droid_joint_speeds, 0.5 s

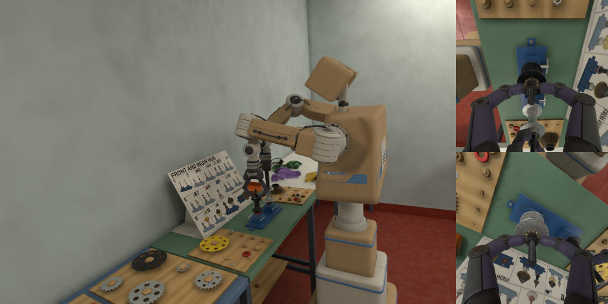R joints 115 -7 -126 83 -54 27 66, 403 -57 941, 0 0 -100, -44 90 0, 22, tips 0 -19 130, 0 19 131. L joints 106 -1 -112 82 -69 17 -6, 405 73 934, 0 0 -100, 100 2 0, 22, tips 0 20 130, 0 -19 131. Torso joints 519. Base. Camera -199 1174 1426, 54 -81 -20, -84 -53 -11

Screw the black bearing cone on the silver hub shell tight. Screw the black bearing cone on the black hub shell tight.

[0.03, -0.01, -0.05, 0.02, 0.07, 0.01, -2.06, 0.83, 0.000, 0.000, 0.000, 0.000, 0.000, 0.000, -0.02, 0.00, 0.03, -0.02, -0.04, -0.03, 2.08, 0.83, 0.000, 0.000, 0.000, 0.000, 0.000, 0.000, 0.003, 0.000, 0.000, 0.000]
